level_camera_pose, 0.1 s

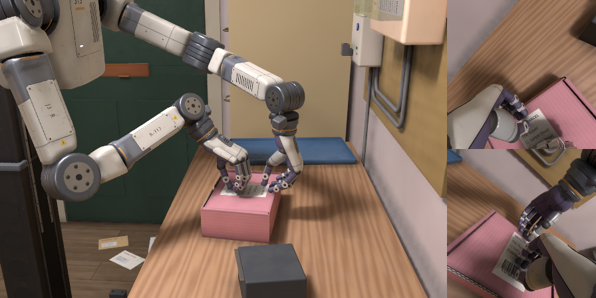R 17 473 1059, 3 100 -2, 97 -3 -22, 8, tips 15 36 124, 21 60 126, 4 58 125, -12 58 122, -27 60 109. L 104 467 1041, -58 80 14, -78 -59 18, 7, tips 15 -36 124, 21 -57 126, 4 -57 125, -13 -59 122, -28 -61 109. Base. Camera 1331, -1 34 94, 100 2 0
R504618515503600498597497478008t500500500i500500500m500500500r500500500l500500500 L526617510442580514422441518007t500500500i500500500m500500500r500500500l500500500 B500500500

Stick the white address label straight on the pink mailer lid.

R500620515498600499598501478007i500496499l500499500 L526619510441580514422440518021t500501501i500492502m499479506r500499500
